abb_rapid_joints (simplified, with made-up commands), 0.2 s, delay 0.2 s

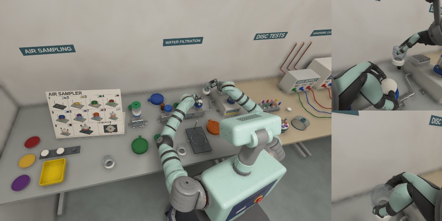R joints 53 58 -20 101 59 -93 133, 657 -319 186, 59 40 -70, 56 -83 0, 53, tips 13 8 105, 18 73 106, 3 73 106. L joints 79 7 -39 65 70 -64 76, 583 -202 140, -21 -69 -70, -96 27 2, 22, tips 14 -15 91, 14 -62 92, 5 -37 54. Torso joints 209. Base. Camera -49 428 996, 57 -33 -75, -44 -89 6
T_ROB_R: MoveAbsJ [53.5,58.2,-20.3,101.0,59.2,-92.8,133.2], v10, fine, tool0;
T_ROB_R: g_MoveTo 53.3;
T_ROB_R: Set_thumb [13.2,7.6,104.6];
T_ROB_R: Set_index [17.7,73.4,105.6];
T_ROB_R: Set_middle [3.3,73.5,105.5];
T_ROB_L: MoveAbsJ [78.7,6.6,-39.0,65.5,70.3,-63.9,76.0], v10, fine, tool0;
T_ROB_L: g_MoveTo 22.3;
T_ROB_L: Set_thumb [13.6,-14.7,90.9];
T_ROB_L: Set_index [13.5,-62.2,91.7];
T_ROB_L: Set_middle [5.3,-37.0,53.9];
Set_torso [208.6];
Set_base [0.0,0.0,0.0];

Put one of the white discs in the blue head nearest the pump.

T_ROB_R: g_MoveTo 38.2;
T_ROB_R: Set_thumb [13.8,21.5,103.6];
T_ROB_R: Set_index [17.5,64.9,105.5];
T_ROB_R: Set_middle [3.4,68.2,105.2];
T_ROB_L: MoveAbsJ [77.8,6.1,-39.3,64.9,69.4,-62.6,75.0], v20, fine, tool0;
T_ROB_L: g_MoveTo 7.8;
T_ROB_L: Set_thumb [13.5,-17.8,89.9];
T_ROB_L: Set_index [14.1,-56.3,89.9];
T_ROB_L: Set_middle [5.3,-37.1,53.8];
Set_base [0.1,-0.1,0.0];
